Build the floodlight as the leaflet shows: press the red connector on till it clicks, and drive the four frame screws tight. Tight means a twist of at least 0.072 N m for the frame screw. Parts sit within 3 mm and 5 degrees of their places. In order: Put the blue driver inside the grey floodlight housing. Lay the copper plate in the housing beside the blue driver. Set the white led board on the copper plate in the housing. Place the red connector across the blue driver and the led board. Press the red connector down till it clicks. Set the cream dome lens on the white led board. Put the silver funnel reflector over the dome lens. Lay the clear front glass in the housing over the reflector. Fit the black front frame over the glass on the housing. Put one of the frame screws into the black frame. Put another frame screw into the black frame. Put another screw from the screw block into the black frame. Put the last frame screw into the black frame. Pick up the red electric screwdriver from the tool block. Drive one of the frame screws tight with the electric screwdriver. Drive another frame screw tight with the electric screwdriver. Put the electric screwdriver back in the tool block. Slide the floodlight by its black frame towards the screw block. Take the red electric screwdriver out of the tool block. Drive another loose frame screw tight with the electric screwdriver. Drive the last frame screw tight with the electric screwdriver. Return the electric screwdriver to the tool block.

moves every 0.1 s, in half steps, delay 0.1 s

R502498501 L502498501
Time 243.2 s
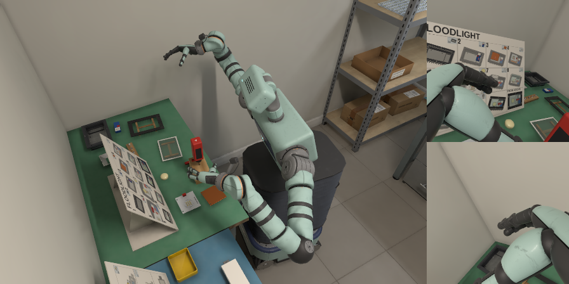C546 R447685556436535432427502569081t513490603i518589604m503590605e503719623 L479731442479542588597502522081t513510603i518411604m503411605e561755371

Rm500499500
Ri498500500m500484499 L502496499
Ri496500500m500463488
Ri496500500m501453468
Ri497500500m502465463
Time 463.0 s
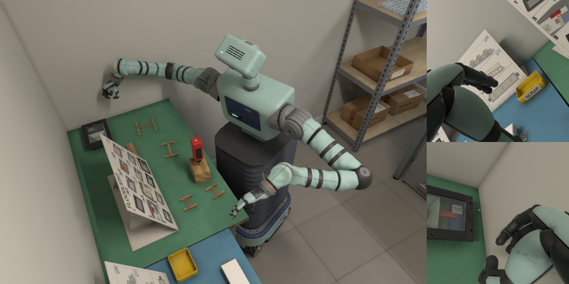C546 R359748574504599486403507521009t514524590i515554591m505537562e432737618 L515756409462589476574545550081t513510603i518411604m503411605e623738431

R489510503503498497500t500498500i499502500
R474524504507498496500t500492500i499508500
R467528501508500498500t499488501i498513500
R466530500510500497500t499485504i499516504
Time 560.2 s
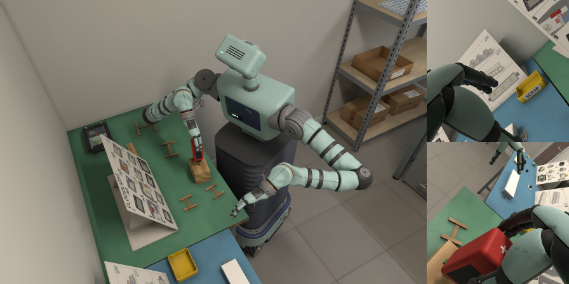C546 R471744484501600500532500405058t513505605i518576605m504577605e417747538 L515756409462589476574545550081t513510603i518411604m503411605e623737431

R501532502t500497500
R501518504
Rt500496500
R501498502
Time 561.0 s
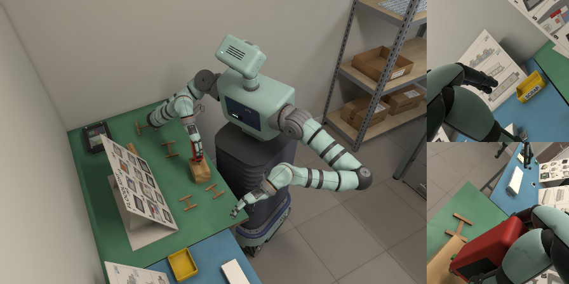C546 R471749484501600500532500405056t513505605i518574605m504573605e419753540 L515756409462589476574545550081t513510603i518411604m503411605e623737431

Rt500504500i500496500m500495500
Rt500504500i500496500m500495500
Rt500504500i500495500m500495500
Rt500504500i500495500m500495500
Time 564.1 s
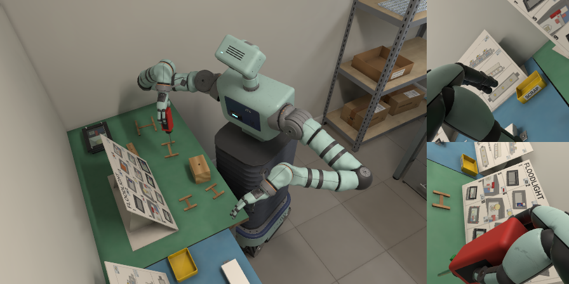C546 R437724507501600499472500404036t513513604i517562605m504563605e408724577 L515756409462589476574545550081t513510603i518411604m503411605e623737431

R418500541503538503500e517508556
R415502538501538504500e518510545
R414502534501540502500e514512533
R412504535502540501500e512512526
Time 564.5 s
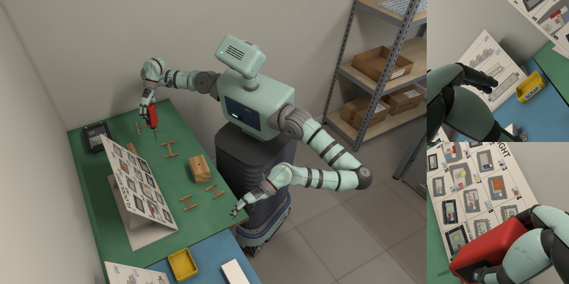C546 R418725515500600499446500416036t513513604i517562605m504563605e412726590 L515756409462589476574545550081t513510603i518411604m503411605e623737431

R412504533502538501500e508514521
R411504531501538502500e506512513
R409504531501540502500e504512507
R409504531501540502500e502510499
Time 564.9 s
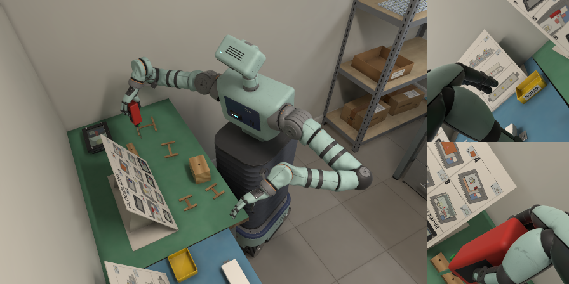C546 R398726522501600500424500435036t513513604i517562605m504563605e414729594 L515756409462589476574545550081t513510603i518411604m503411605e623737431

R409504531501538502500e498508492
R406506528502538501500e493508483
R399504520502538501500e488508468
R395504512501536504500
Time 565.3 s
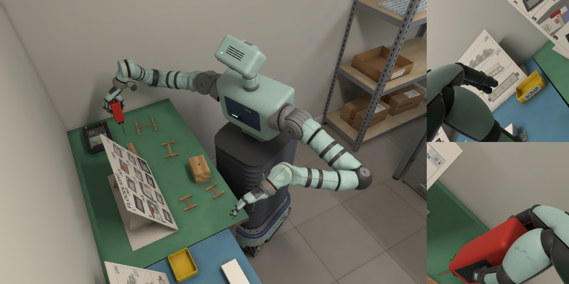C546 R377727528502600500408501460036t513513604i517562605m504563605e414731593 L515756409462589476574545550081t513510603i518411604m503411605e623737431

R402510508501530504500
R418516504501524504500
R448526501501516504500
R480534502e503534482
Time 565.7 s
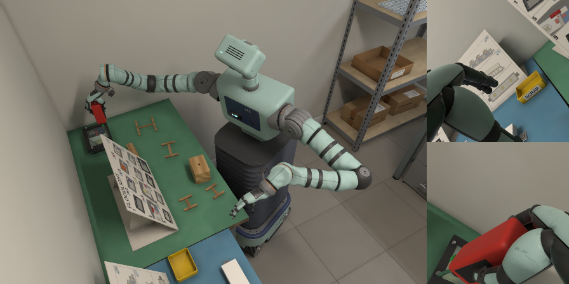C546 R355732529501600500402501481036t513513604i517562605m504563605e411733582 L515756409462589476574545550081t513510603i518411604m503411605e623737431

R497522503
hold
hold
hold
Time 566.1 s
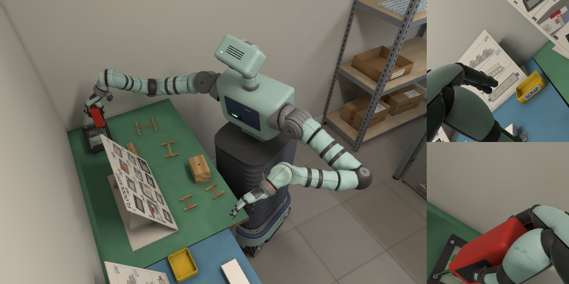C546 R355735529500600500402500481036t513513604i517562605m504563605e411737581 L515756409462589476574545550081t513510603i518411604m503411605e623737431

hold
hold
R504494501
hold
R504494501
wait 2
R502498501502502499500
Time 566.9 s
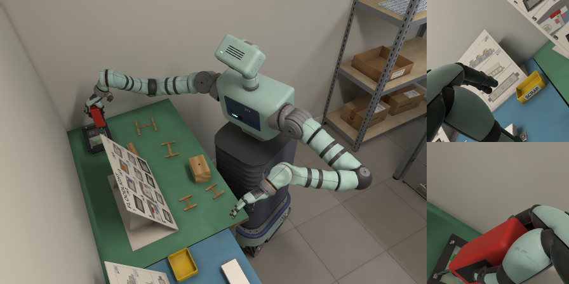C546 R355735529500600500402500481036t513513604i517562605m504563605e411737581 L515756409462589476574545550081t513510603i518411604m503411605e623737431

R504502499
R504502499
R502502501500502500500
R502500501
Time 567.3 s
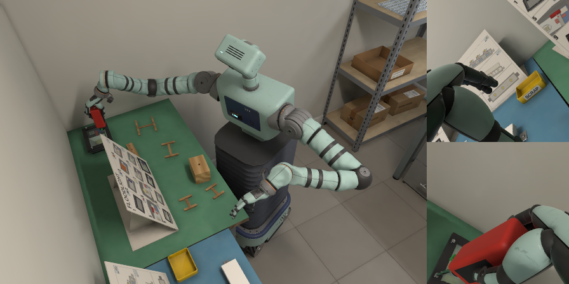C546 R355736528500600501402501482036t513513604i517562605m504563605e411737581 L515756409462589476574545550081t513510603i518411604m503411605e623737431

R502500501500502500500
R504500501
R504502501500502500500
hold
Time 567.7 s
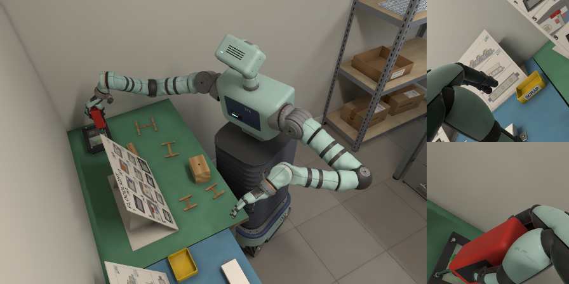C546 R355737528500600501401501484036t513513604i517562605m504563605e412737581 L515756409462589476574545550081t513510603i518411604m503411605e623737431

hold
R501502502
R501506502
R501506502500502500500
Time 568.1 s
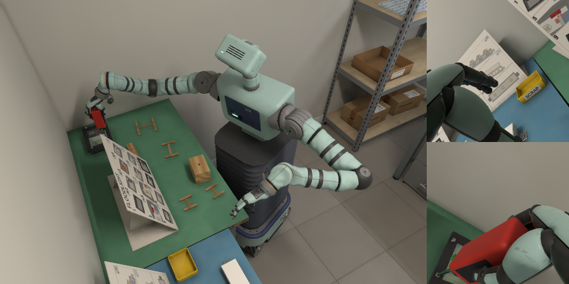C546 R355737528500600501401500484036t513513604i517562605m504563605e412738581 L515756409462589476574545550081t513510603i518411604m503411605e623737431

R501508502
hold
hold
R499508502i500483495m499490497
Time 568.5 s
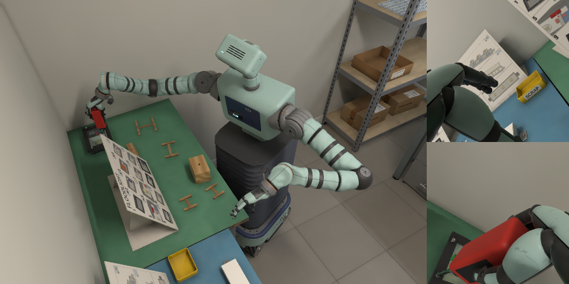C546 R355738528500600501401500485036t513513604i517562605m504563605e412738581 L515756409462589476574545550081t513510603i518411604m503411605e623737431

R499510502
hold
hold
hold
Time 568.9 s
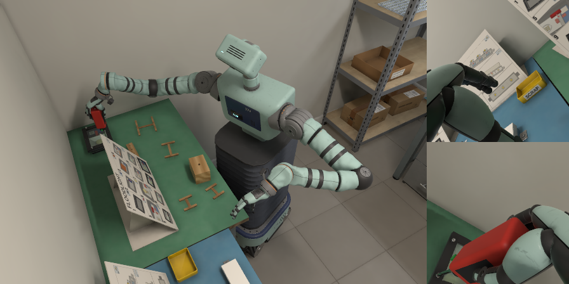C546 R355738528500600501401500485036t513513604i518562605m503562605e412738581 L515756409462589476574545550081t513510603i518411604m503411605e623737431

R501510502
R501510504499502498500
hold
hold
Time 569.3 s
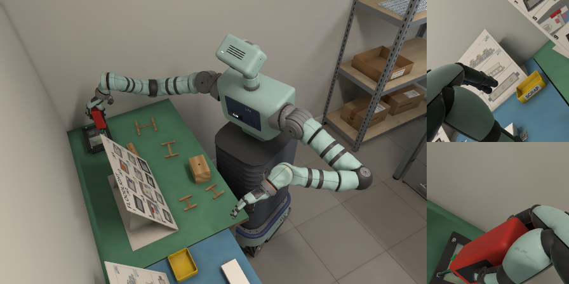C546 R356738528500600501401500486036t513513604i518562605m502562605e412738581 L515756409462589476574545550081t513510603i518411604m503411605e623737431

hold
hold
R499510502
hold
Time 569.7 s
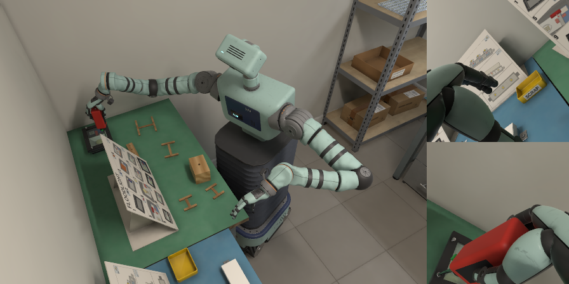C546 R355738528500600500401500486036t513513604i518562605m502562605e412738582 L515756409462589476574545550081t513510603i518411604m503411605e623737431

hold
hold
R499510502502502499500
hold
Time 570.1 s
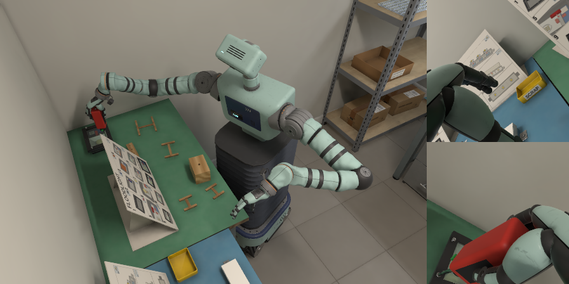C546 R355738528500600500401500486036t513513604i518562605m502562605e412738582 L515756409462589476574545550081t513510603i518411604m503411605e623737431

hold
R501510502
hold
hold
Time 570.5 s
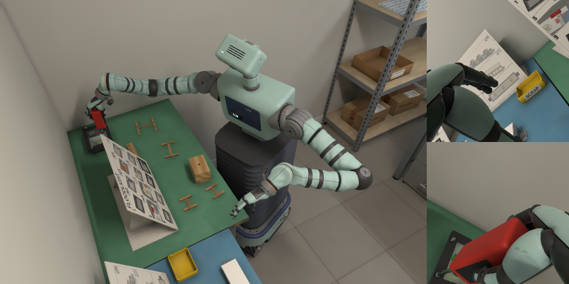C546 R355738528500600501401500487036t513513604i518562605m502562605e412738581 L515756409462589476574545550081t513510603i518411604m503411605e623737431

hold
hold
hold
hold
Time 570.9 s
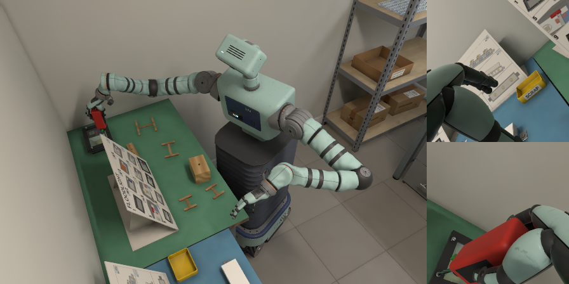C546 R355738528500600501401500487036t513513604i518562605m502562605e412738581 L515756409462589476574545550081t513510603i518411604m503411605e623737431

hold
R499506502
hold
R501506502500502500500
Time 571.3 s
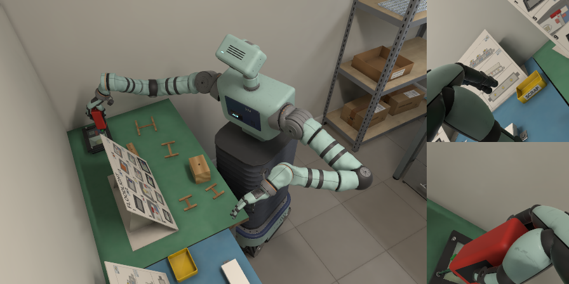C546 R355739528500600501401500487036t512513604i518561605m503562605e412738581 L515756409462589476574545550081t513510603i518411604m503411605e623737431

hold
hold
hold
hold
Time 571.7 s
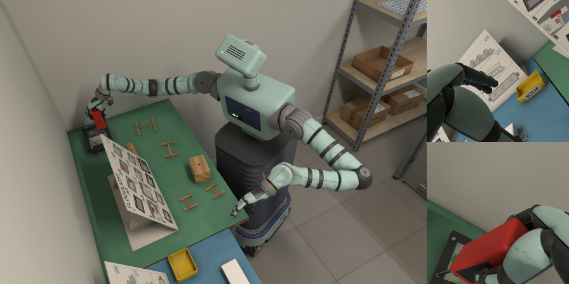C546 R355739528500600501401500487036t511513604i518561605m503563605e412738582 L515756409462589476574545550081t513510603i518411604m503411605e623737431

hold
R499504504t509528493i499485496
Rt512528493m500487497
Rt515528493
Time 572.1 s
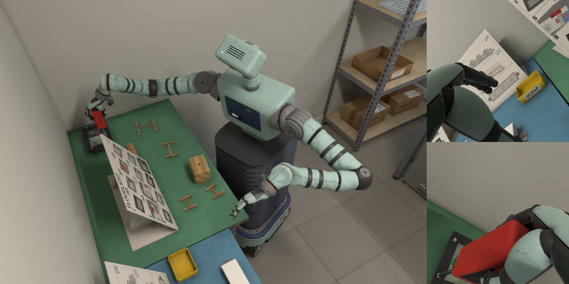C546 R355739528500600501401500486036t505514604i519560605m504565605e412738582 L515756409462589476574545550081t513510603i518411604m503411605e623737431

R500506506
Rt517528493
R501496502500500500500
Rt519528492m498486496
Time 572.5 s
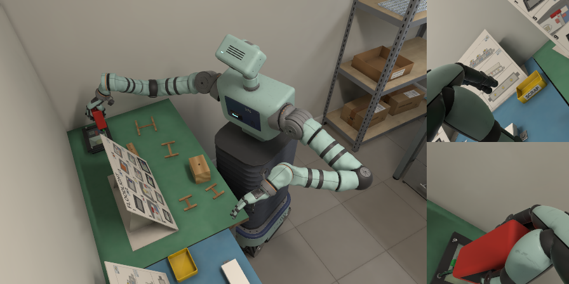C546 R355739528499600500401500485036t504514604i519560605m505565605e412738582 L515756409462589476574545550081t513510603i518411604m503411605e623737431

hold
Rt520529492
hold
R501498504500504500500
R501498504500496500500
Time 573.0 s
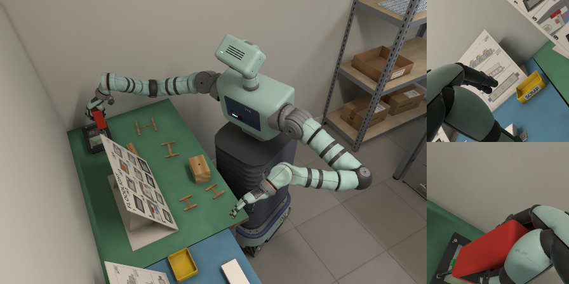C546 R355739528499600500401499483036t506514604i519560605m505565605e412739582 L515756409462589476574545550081t513510603i518411604m503411605e623737431

R501498502500484500500
R501498502500480500500
R501498502500480500500
R502498501500478500500
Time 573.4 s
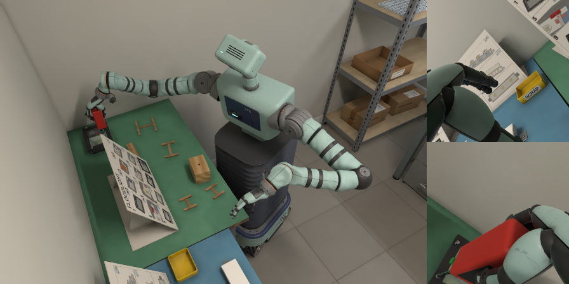C546 R355739528499600500404499471037t510513604i519561605m504564605e413740583 L515756409462589476574545550081t513510603i518411604m503411605e623737431

R502498499500480500500t514530491i498484496m499489497
R502498499500488500500
hold
hold
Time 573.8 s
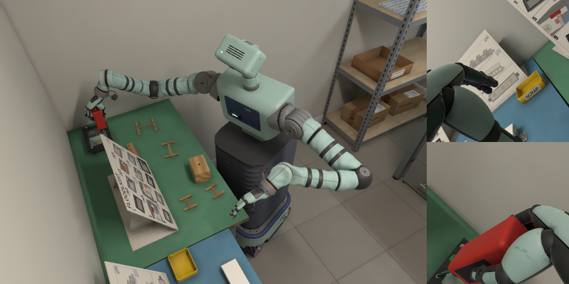C546 R355739528500600500410500456036t516513605i518562605m503562605e413741583 L515756409462589476574545550081t513510603i518411604m503411605e623737431

R502496501500496500500
R501496502500490500500t508529491m500491497
R500496500500490500500
R502494499500490500500
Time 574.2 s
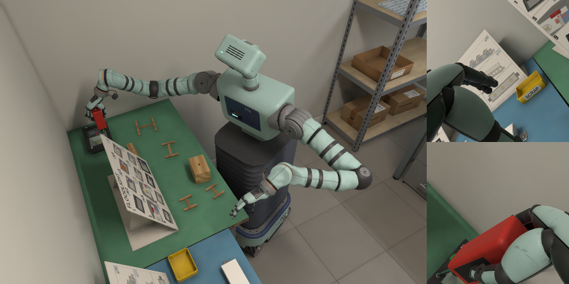C546 R355739528500600500412500452036t518513605i518562605m502562605e413741583 L515756409462589476574545550081t513510603i518411604m503411605e623737431

R502492501498492501500t504529492
R502492501498494501500
R502490501501494502500t502528492e499502490
R502486501501494502500
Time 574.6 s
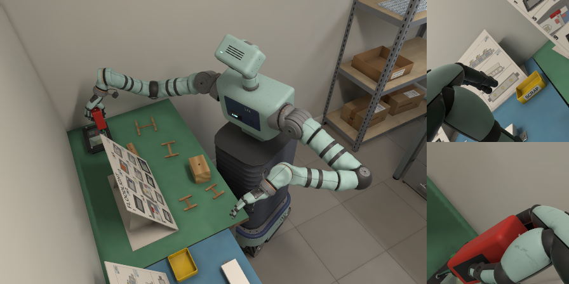C546 R355738528500600500417500444035t520514604i517562605m502561605e413742582 L515756409462589476574545550081t513510603i518411604m503411605e623737431

R504482501t500527492m501492497
R504478501
R504482501t498527492
Rt497527493m501492498
